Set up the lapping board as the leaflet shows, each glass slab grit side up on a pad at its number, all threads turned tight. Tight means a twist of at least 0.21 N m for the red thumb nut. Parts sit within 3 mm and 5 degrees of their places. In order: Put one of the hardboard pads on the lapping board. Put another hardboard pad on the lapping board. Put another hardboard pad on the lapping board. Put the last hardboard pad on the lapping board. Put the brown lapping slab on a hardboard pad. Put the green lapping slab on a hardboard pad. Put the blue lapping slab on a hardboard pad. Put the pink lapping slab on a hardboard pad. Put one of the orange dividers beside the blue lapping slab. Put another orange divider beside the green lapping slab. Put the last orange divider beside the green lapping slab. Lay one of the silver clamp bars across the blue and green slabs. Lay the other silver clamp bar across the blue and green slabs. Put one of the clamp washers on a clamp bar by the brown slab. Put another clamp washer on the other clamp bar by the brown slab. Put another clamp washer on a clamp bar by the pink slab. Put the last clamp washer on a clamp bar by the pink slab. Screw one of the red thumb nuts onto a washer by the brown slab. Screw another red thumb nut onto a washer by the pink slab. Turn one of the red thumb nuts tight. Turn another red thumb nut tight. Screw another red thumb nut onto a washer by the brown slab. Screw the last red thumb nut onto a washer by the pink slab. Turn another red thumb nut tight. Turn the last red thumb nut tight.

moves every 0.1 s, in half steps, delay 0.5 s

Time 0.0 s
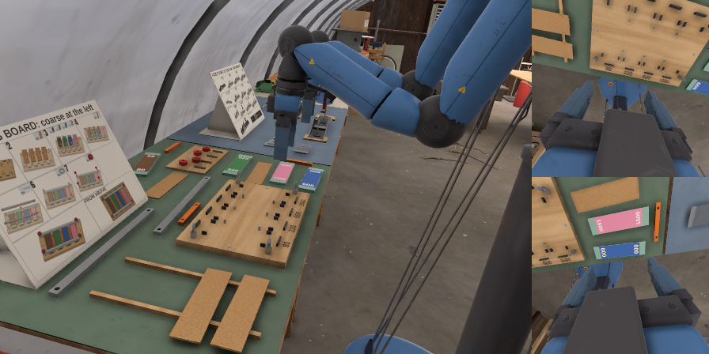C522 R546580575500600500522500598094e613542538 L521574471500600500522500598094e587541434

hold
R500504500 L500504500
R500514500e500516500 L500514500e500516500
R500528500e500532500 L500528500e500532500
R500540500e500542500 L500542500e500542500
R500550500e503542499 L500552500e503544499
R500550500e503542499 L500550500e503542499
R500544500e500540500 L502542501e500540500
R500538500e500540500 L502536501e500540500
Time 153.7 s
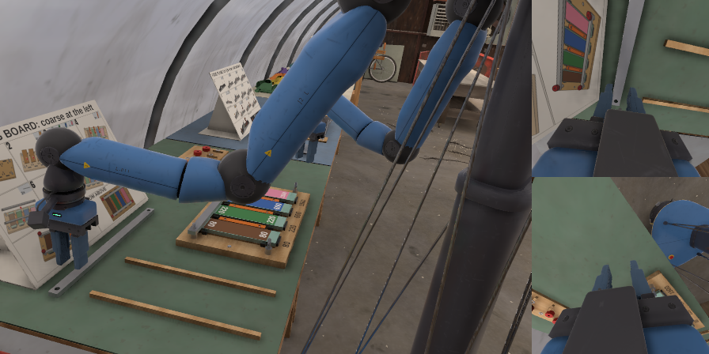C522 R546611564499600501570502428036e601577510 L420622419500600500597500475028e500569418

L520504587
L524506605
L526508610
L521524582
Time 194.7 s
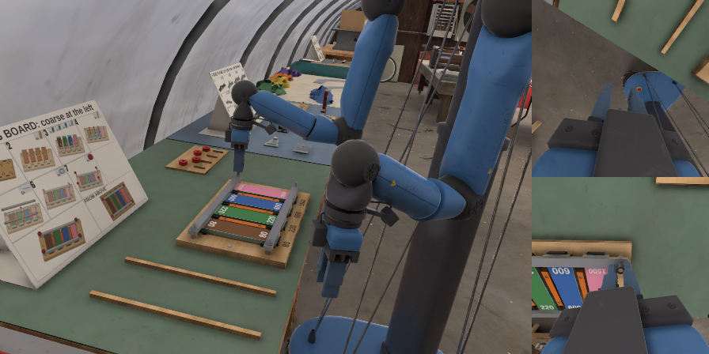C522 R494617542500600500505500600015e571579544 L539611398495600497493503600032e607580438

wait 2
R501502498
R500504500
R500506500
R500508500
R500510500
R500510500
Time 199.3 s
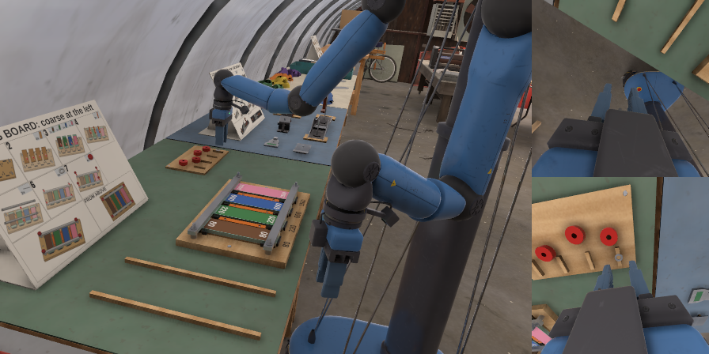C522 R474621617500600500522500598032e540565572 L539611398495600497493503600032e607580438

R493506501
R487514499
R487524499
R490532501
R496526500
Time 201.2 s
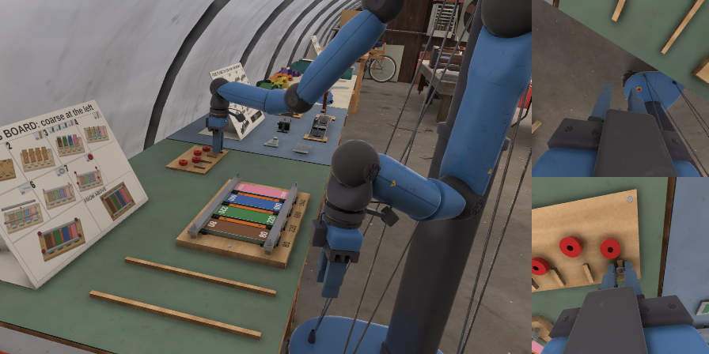C522 R471628617500600500522500598015e537563573 L539611398495600497493503600032e607580438

R500488500
R501470498
R507446492
R515430481502498501500
R535434453501494503500
R558450425501490503500
R569474408502490501500
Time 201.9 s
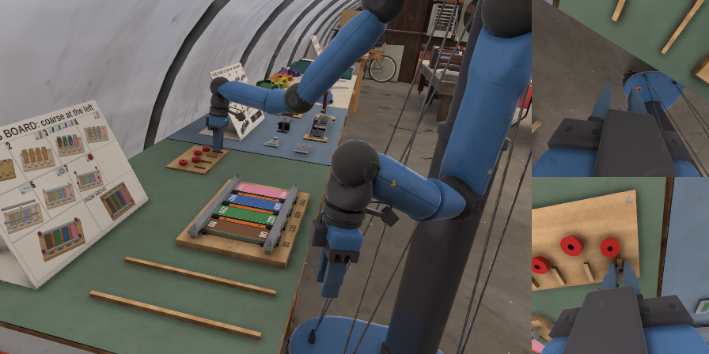C522 R471625617500600500522500598015e538563573 L539611398495600497493503600032e607580438

R575492402502490501500
R576502400499488502500
R575502402499488502500
R575502402499488502500
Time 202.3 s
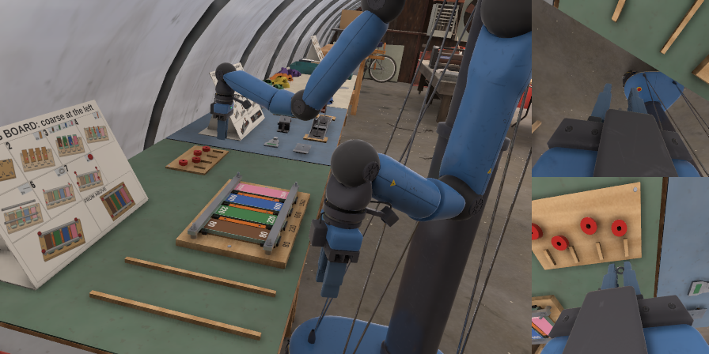C522 R479612608498600502518499598015e546570565 L539611398495600497493503600032e607580438

R575502402499488502500
R576502400499488502500
R576500400498488499500
R576500400497488498500
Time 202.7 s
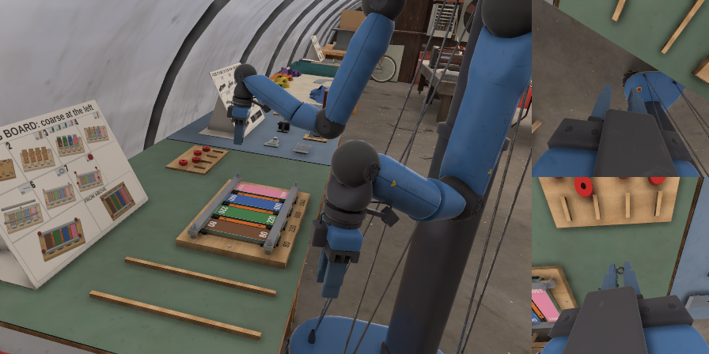C522 R495611586496600503510498600015e565578551 L539611398495600497493503600032e607580438

R576502400497490498500
R576502400497490496500
R577502403496488495500
R570502411496488495500
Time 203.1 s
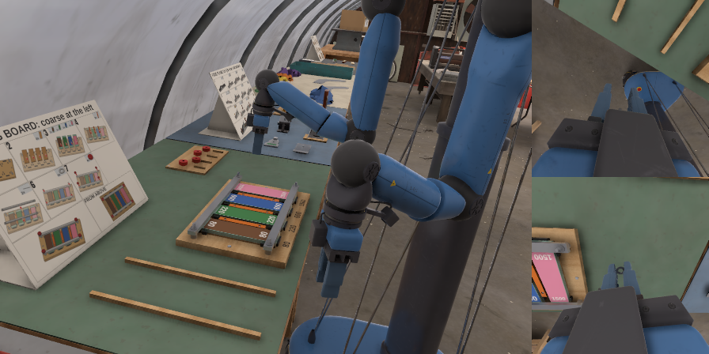C522 R511611565494600502500498600015e586580542 L539611398495600497493503600032e607580438

R562502422498490495500
R544512446498494495500
R523522471
R509522489499500497500
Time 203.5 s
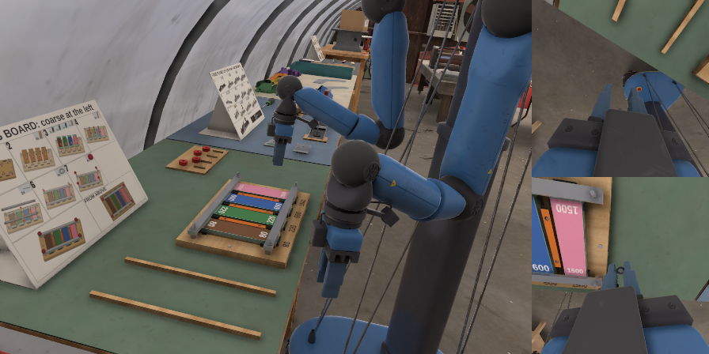C522 R528611544496600501492499600015e606576544 L539611398495600497493503600032e607580438

R502518497
R501516498
R503514499
R500508500
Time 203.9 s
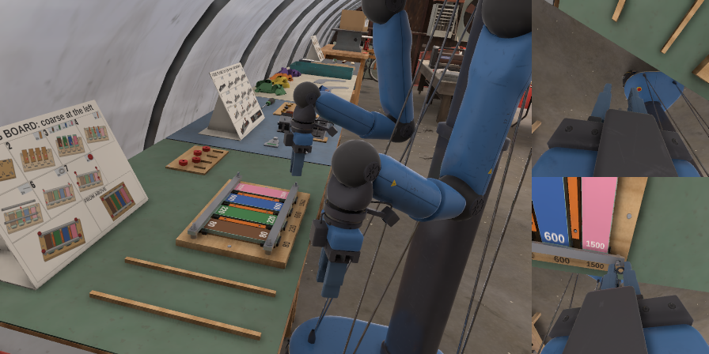C522 R537613532499600500487500599015e612574552 L540611398495600497493503600032e607580438

hold
R500500500
hold
hold
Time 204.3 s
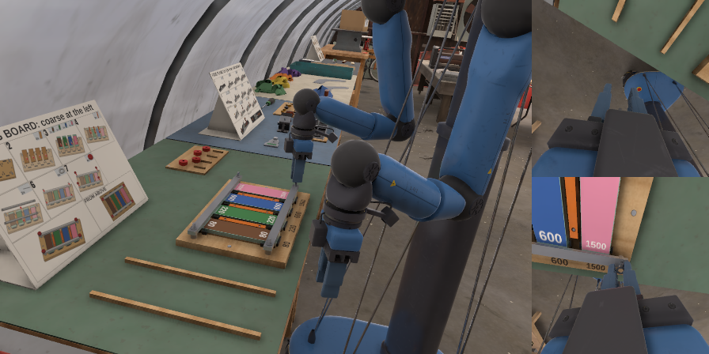C522 R537617531500600500487500599015e613573553 L539611398495600497493503600032e607580438

hold
R500504500
R500508500
R500510500
R500510500
R500510500
R500510500
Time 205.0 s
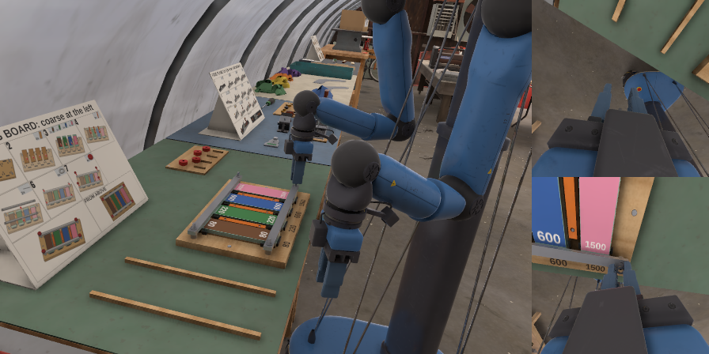C522 R537617531500600500487500599015e613573553 L539611398495600497493503600032e607580438

R500508500
R500506500
R500504500
hold
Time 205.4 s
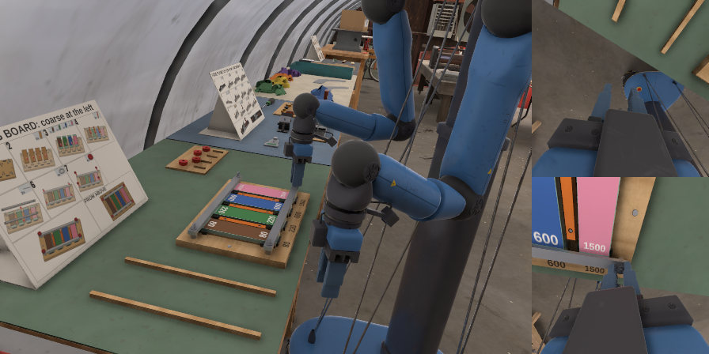C522 R537620531500600500487500599015e613573553 L539611398495600497493503600032e607580438

hold
R500502500499500497511
hold
R500502500500500500500
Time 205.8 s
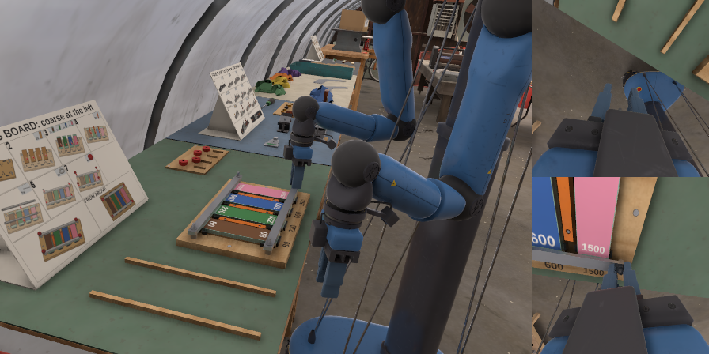C522 R537621531500600500487500599015e614573553 L539611398495600497493503600032e607580438

hold
hold
hold
hold
hold
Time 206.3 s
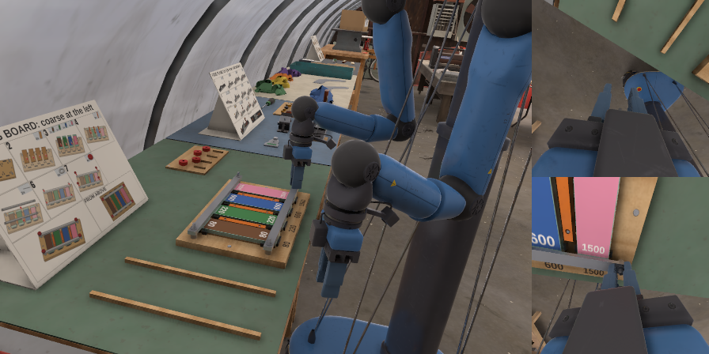C522 R537621531501600500487500599015e613573553 L539611398495600497493503600032e607580438

R500488500
R495474504500498500520
R471468516500494500500
R442470530499490502500
R413482545501486503500
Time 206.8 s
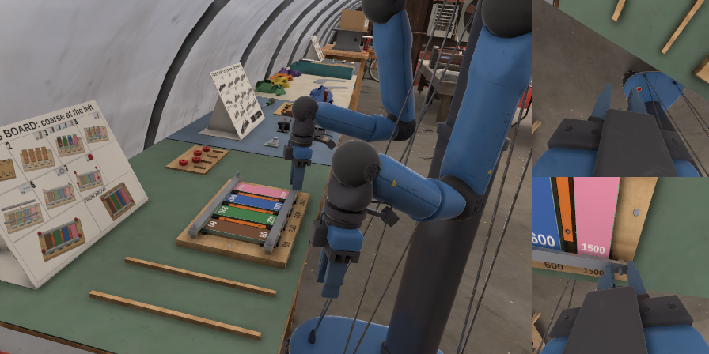C522 R537621531500600500487500599026e613573553 L540611398495600497493503600032e607580438

R395494556502484501500
R388500561502482501500
R385500562502480501500
R388500561502480501500
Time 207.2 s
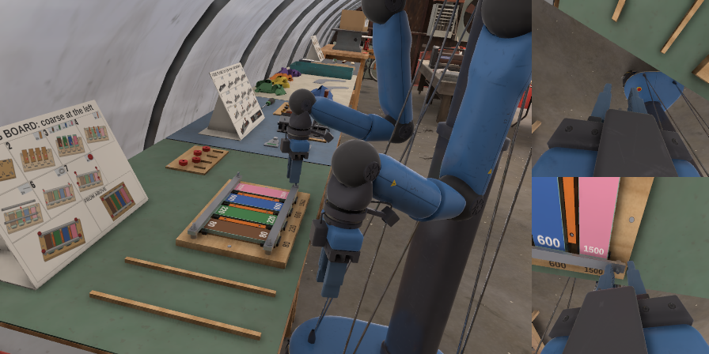C522 R531615534500600499483501599026e608576548 L540611398495600497493503600032e607580438

R389498560502482501500
R389498560503482499500
R389500560501482498500
R388500561500480500500
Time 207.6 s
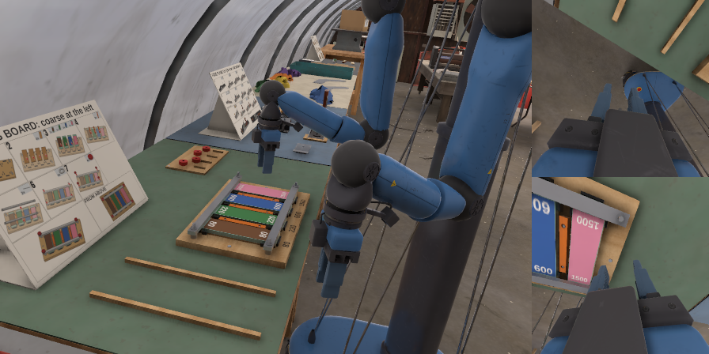C522 R507615547499600500470500595046e584580543 L539611398495600497493503600032e607580438

R386500560502480501500
R387498559502482501500
R390500558502482501500
R406512551501484503500
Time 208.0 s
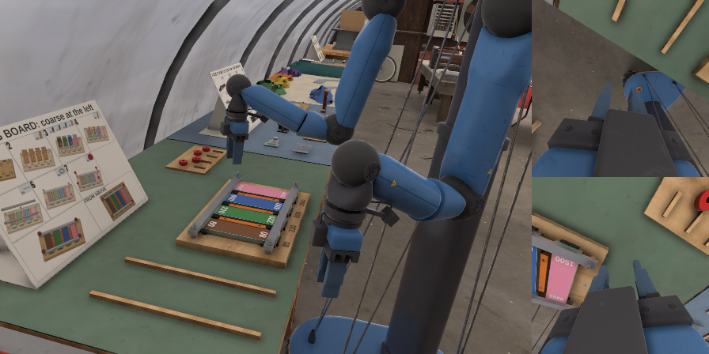C522 R483615561500600500457500590046e559577548 L540611398495600497493503600032e607580438

R426526539499488502500
R457530520500492500500
R484528505
R498518499
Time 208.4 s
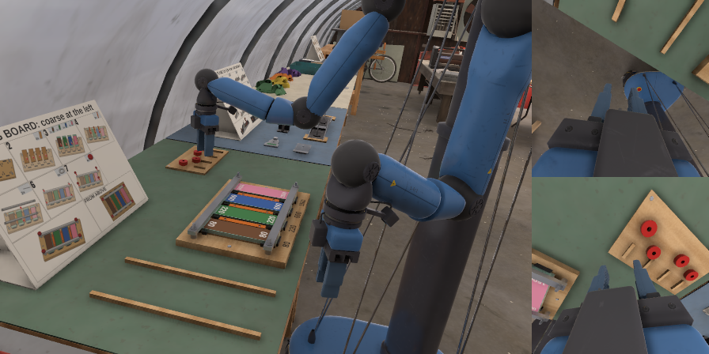C522 R459615574501600500444501583046e535567555 L539611398495600497493503600032e607580438

R501506498501500503500
hold
hold
hold
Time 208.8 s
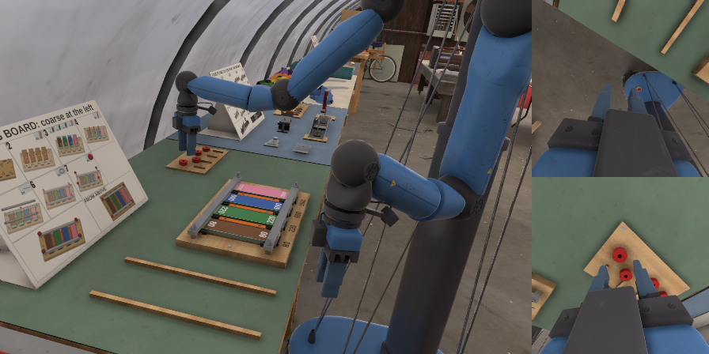C522 R448621580501600500439501579046e525559559 L539611398495600497493503600032e607580438

hold
R492502493
R485508490
R487522490
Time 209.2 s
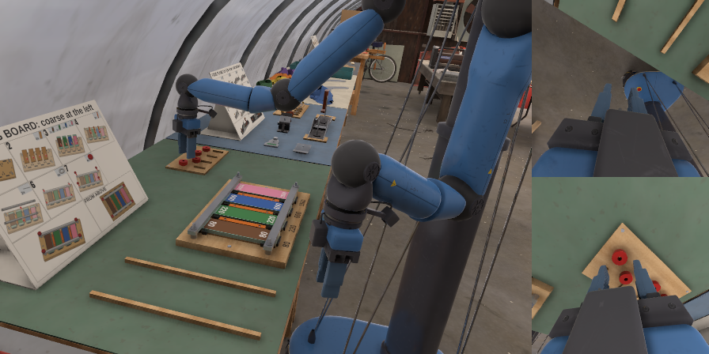C522 R448622580500600500439500579046e525559559 L540611398495600497493503600032e607580438

R494534494
R497530498
R498518499
R500508500
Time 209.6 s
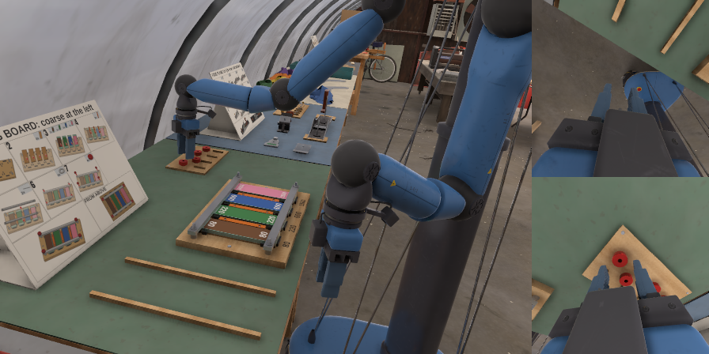C522 R447622578500600500439500579046e524558558 L539611398495600497493503600032e607580438

hold
hold
R500498500500500500460
R500500500500500500460
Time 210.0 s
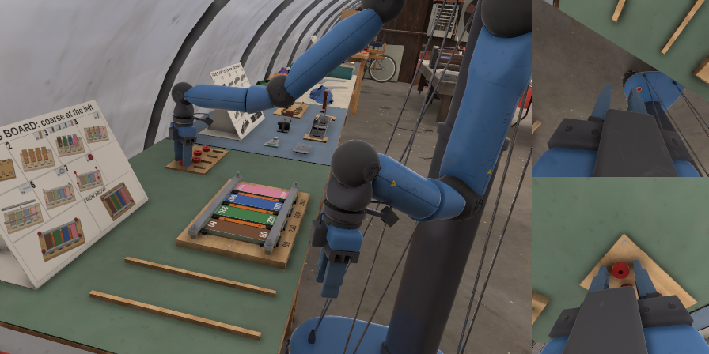C522 R445629578500600500439500579046e522556558 L539611398495600497493503600032e607580438

R500500500500500500460
R502500501500500500460
hold
hold
hold
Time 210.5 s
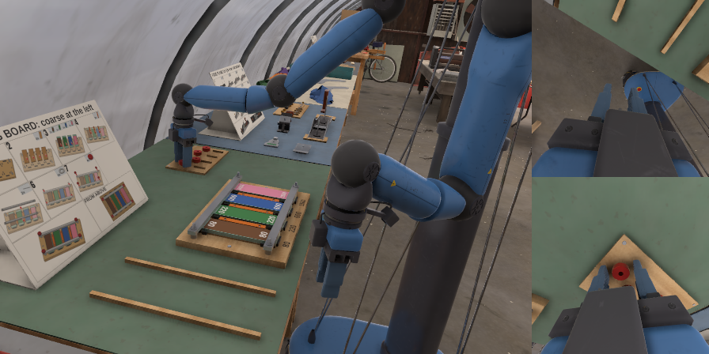C522 R446629578500600500439500579040e522556559 L539611398495600497493503600032e607580438

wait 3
R500486500
R501468498
R503444490500498500500
R505426478500492500500
R511426447500482500500
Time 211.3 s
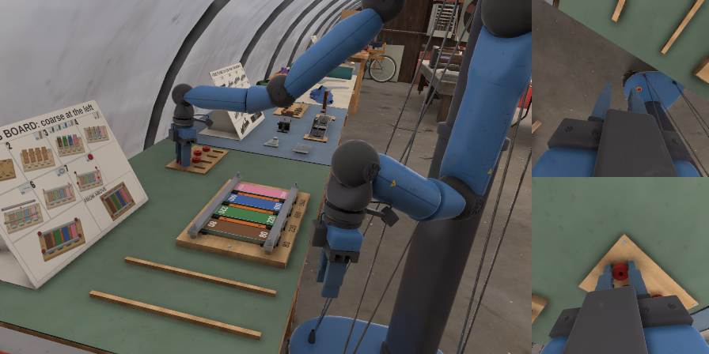C522 R446629578500600500439500579029e522556559 L539611398495600497493503600032e607580438

R521442413501472498500
R524466390501464498500
R527488382498460499500
R529498379498458499500
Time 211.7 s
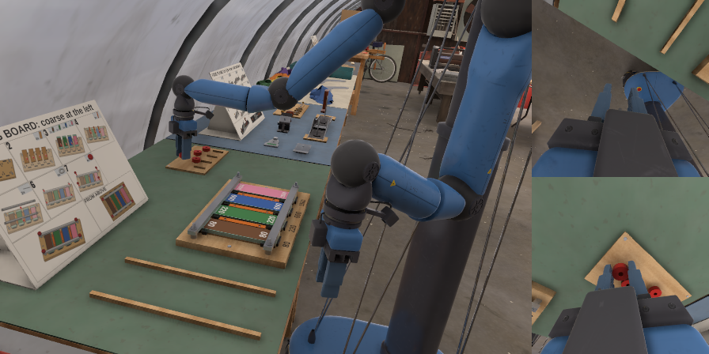C522 R446618575500600500437500578029e524559557 L539611398495600497493503600032e607580438

R529500379498458499500
R527500378498460499500
R529500379500460500500
R528500380500460500500
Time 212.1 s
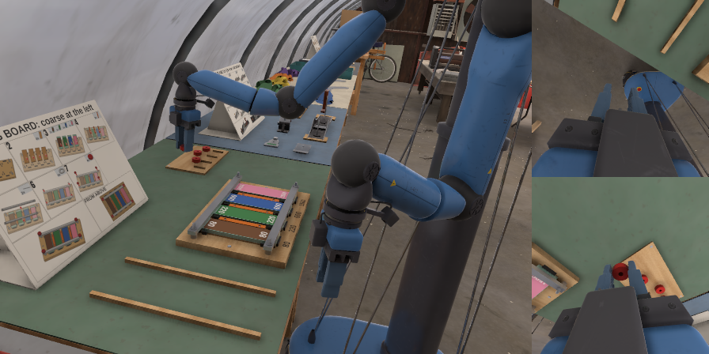C522 R451609554500600500420499559029e530564548 L539611398495600497493503600032e607580438

R528500380498460499500
R528500380498458499500
R528500380500458500500
R528500380500460500500
